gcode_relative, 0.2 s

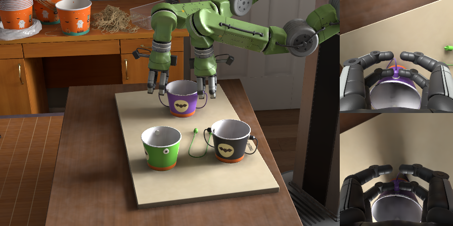R 596 -102 84, 13 1 -99, -59 -80 -9, 10, tips 18 -14 131, 18 12 130, -18 11 130, -18 -11 129. L 461 -4 84, -13 -1 -99, 59 80 -8, 10, tips 19 13 131, 18 -13 130, -18 -11 130, -18 11 130. Base. Camera 1351 1366 924, -42 -77 -49, -87 49 -1

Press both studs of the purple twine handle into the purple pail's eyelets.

T1 G91 G1 X-1.8 Y1.4 Z-2.4 A0.0 B0.0 C0.0 S21.8
T1 M100 (middle) 0.0 3.1 1.1
T1 M100 (ring) 0.0 -3.1 1.1
T2 G91 G1 X0.6 Y-0.9 Z-1.1 A0.0 B0.0 C0.0 S21.8
T2 M100 (middle) 0.0 -3.2 0.2
T2 M100 (ring) 0.0 3.1 0.2
